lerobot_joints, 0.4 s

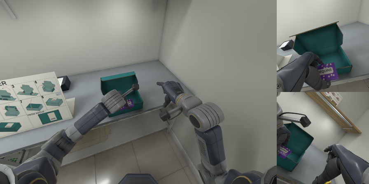R joints 37 26 -48 135 15 -79 12, 469 -112 1024, 52 16 -84, 80 25 55, 72, tips 15 -12 123, 15 106 124, 6 43 74, -10 40 66, -21 39 59. L joints 27 46 -67 112 11 -102 87, 496 79 916, 18 -29 -94, -85 -52 0, 36, tips 15 -10 124, 15 -76 125, 6 -45 63, -10 -42 56, -22 -41 51. Torso joints 531. Base. Camera 114 1 1395, 71 0 -71, 1 -100 0
{"right_j1.pos": 37.2, "right_j2.pos": 25.9, "right_j3.pos": -48.2, "right_j4.pos": 134.6, "right_j5.pos": 15.0, "right_j6.pos": -79.3, "right_j7.pos": 12.3, "right_grip.pos": 75, "right_thumb_x.pos": 14.9, "right_thumb_y.pos": -12.4, "right_thumb_z.pos": 122.9, "right_index_x.pos": 15.2, "right_index_y.pos": 105.8, "right_index_z.pos": 123.6, "right_middle_x.pos": 6.0, "right_middle_y.pos": 43.3, "right_middle_z.pos": 74.2, "right_ring_x.pos": -9.9, "right_ring_y.pos": 40.3, "right_ring_z.pos": 65.9, "right_little_x.pos": -21.5, "right_little_y.pos": 38.7, "right_little_z.pos": 59.2, "left_j1.pos": 27.3, "left_j2.pos": 46.4, "left_j3.pos": -67.4, "left_j4.pos": 112.4, "left_j5.pos": 11.2, "left_j6.pos": -102.3, "left_j7.pos": 87.1, "left_grip.pos": 37, "left_thumb_x.pos": 15.2, "left_thumb_y.pos": -9.9, "left_thumb_z.pos": 124.4, "left_index_x.pos": 15.1, "left_index_y.pos": -76.0, "left_index_z.pos": 125.2, "left_middle_x.pos": 6.5, "left_middle_y.pos": -44.9, "left_middle_z.pos": 62.6, "left_ring_x.pos": -9.9, "left_ring_y.pos": -42.2, "left_ring_z.pos": 56.3, "left_little_x.pos": -21.8, "left_little_y.pos": -41.3, "left_little_z.pos": 50.9, "t1.pos": 531.2, "forward.pos": 0.0, "left.pos": 0.0, "turn_left.pos": 0.0}

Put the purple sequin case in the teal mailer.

{"right_j1.pos": 37.2, "right_j2.pos": 25.9, "right_j3.pos": -48.2, "right_j4.pos": 134.6, "right_j5.pos": 15.0, "right_j6.pos": -79.2, "right_j7.pos": 12.3, "right_grip.pos": 75, "right_thumb_x.pos": 14.8, "right_thumb_y.pos": -12.5, "right_thumb_z.pos": 123.2, "right_index_x.pos": 15.2, "right_index_y.pos": 105.9, "right_index_z.pos": 123.3, "right_middle_x.pos": 6.0, "right_middle_y.pos": 43.3, "right_middle_z.pos": 74.2, "right_ring_x.pos": -9.9, "right_ring_y.pos": 40.4, "right_ring_z.pos": 66.0, "right_little_x.pos": -21.2, "right_little_y.pos": 39.5, "right_little_z.pos": 59.6, "left_j1.pos": 27.9, "left_j2.pos": 48.4, "left_j3.pos": -64.0, "left_j4.pos": 103.7, "left_j5.pos": 13.7, "left_j6.pos": -94.8, "left_j7.pos": 82.2, "left_grip.pos": 21, "left_thumb_x.pos": 16.2, "left_thumb_y.pos": -25.6, "left_thumb_z.pos": 122.6, "left_index_x.pos": 16.7, "left_index_y.pos": -60.8, "left_index_z.pos": 122.5, "left_middle_x.pos": 6.5, "left_middle_y.pos": -44.9, "left_middle_z.pos": 62.5, "left_ring_x.pos": -10.0, "left_ring_y.pos": -42.4, "left_ring_z.pos": 56.3, "left_little_x.pos": -21.4, "left_little_y.pos": -41.3, "left_little_z.pos": 50.8, "t1.pos": 531.2, "forward.pos": 0.0, "left.pos": 0.1, "turn_left.pos": 0.0}
